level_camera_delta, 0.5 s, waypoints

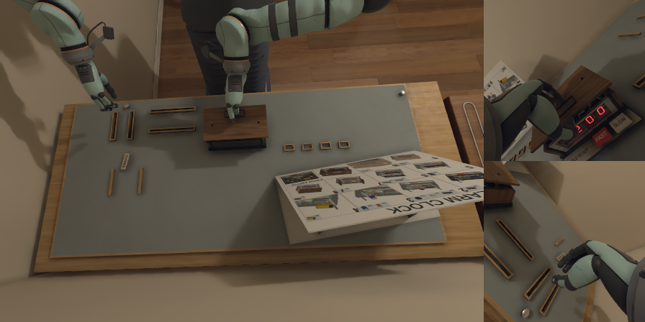R -381 544 327, 0 100 1, 14 1 -99, 16, tips 13 25 105, 18 54 105, 3 54 105. L -53 582 301, -6 99 -16, -5 15 99, 19, tips 13 -18 91, 14 -60 92, 6 -38 52. Base. Camera 682, -5 96 26, 100 5 0

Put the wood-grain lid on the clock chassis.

R500500500500500500501t499500500i500500500m500499500 L500505501501500500485t500493498i501508497m500500500 B500500500
